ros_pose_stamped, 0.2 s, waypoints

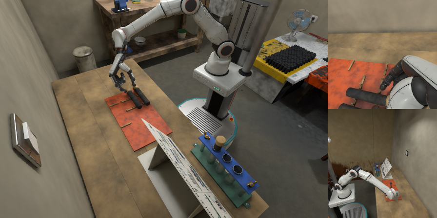R 658 -213 86, -14 68 -72, 93 -17 -34, 25, tips 21 34 177, 22 99 178, 9 62 105, -14 57 94, -30 55 85. Base. Camera 1067 513 782, -47 -48 -74, -74 68 3
pose: {position: {x: 0.6578, y: -0.2129, z: 0.0862}, orientation: {x: -0.749, y: -0.548, z: -0.155, w: 0.338}}
gripper: {position: 0.0252}
thumb: {thumb_x: 0.0213, thumb_y: 0.0342, thumb_z: 0.1767}
index: {index_x: 0.0215, index_y: 0.0994, index_z: 0.1785}
middle: {middle_x: 0.0091, middle_y: 0.0619, middle_z: 0.1053}
ring: {ring_x: -0.0141, ring_y: 0.0569, ring_z: 0.0940}
little: {little_x: -0.0301, little_y: 0.0549, little_z: 0.0849}
base: {forward: 0.0000, left: 0.0000, turn_left: 0.000}

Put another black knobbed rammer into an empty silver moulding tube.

pose: {position: {x: 0.6621, y: -0.2137, z: 0.0542}, orientation: {x: -0.748, y: -0.549, z: -0.152, w: 0.340}}
gripper: {position: 0.0243}
thumb: {thumb_x: 0.0220, thumb_y: 0.0348, thumb_z: 0.1767}
index: {index_x: 0.0213, index_y: 0.0989, index_z: 0.1784}
middle: {middle_x: 0.0090, middle_y: 0.0621, middle_z: 0.1056}
ring: {ring_x: -0.0142, ring_y: 0.0568, ring_z: 0.0940}
little: {little_x: -0.0297, little_y: 0.0549, little_z: 0.0851}
base: {forward: 0.0000, left: 0.0001, turn_left: 0.000}
